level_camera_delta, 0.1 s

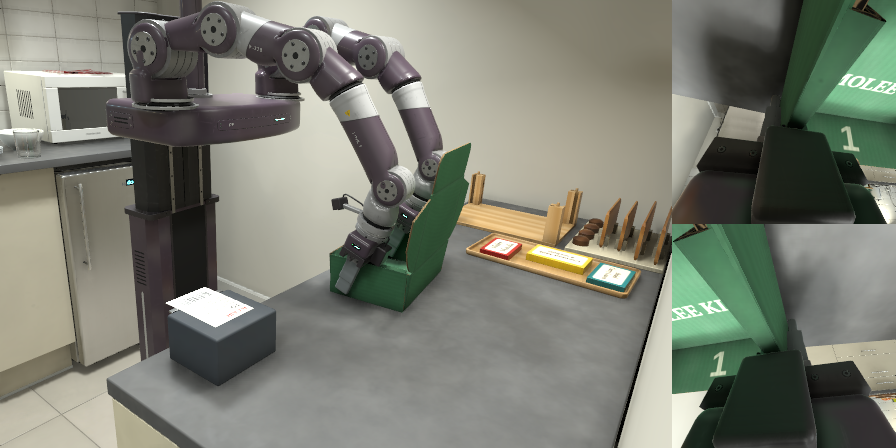R 41 415 894, -32 93 18, -48 0 -88, 13. L 151 414 1096, -33 92 18, -48 0 -87, 13. Base. Camera 443, 2 31 95, 100 -5 0

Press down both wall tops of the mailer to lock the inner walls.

R500499500500500501494 L500500500500501499495 B500500500
